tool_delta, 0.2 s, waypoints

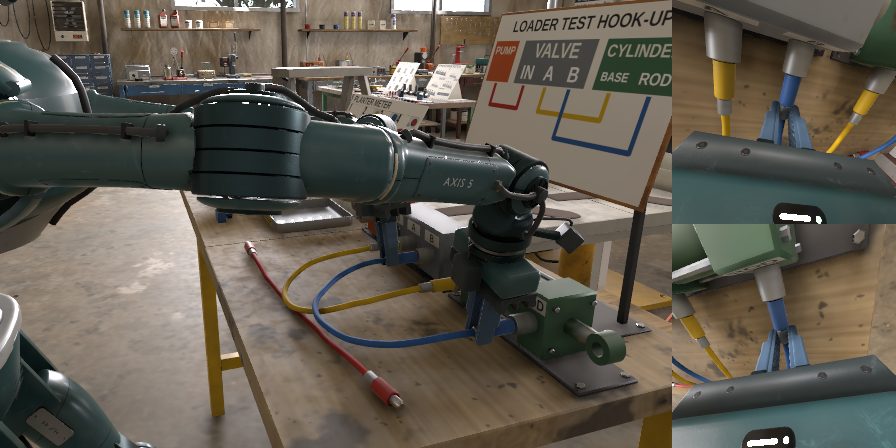R 178 335 633, -3 97 24, 33 24 -91, 13. L 88 336 887, 12 97 -20, 33 -23 -92, 13. Base. Camera 390, 0 30 95, 100 1 0

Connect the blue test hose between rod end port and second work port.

R516498501500504500487 L516499501499503500487
